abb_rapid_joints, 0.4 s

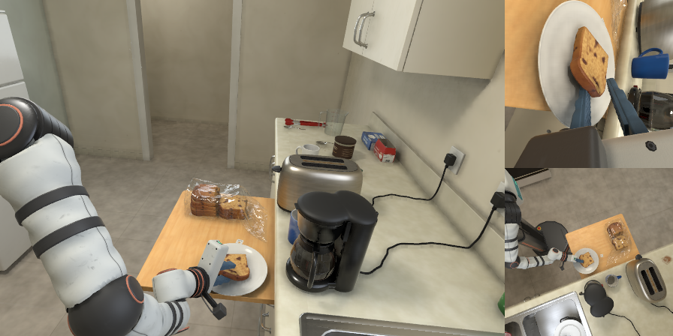R joints -45 38 84 -76 -28 48, 278 -443 27, 69 -49 -53, 44 -30 85, 30. Torso joints 933. Camera -311 -512 667, 89 3 -45, 7 -100 7
MoveAbsJ [-44.8,37.6,83.6,-76.3,-28.0,47.6], vmax, fine, tool0;
g_MoveTo 29.5;
Set_torso [932.7];

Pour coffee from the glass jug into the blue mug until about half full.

MoveAbsJ [-51.1,38.7,89.9,-74.5,-32.0,46.9], vmax, fine, tool0;
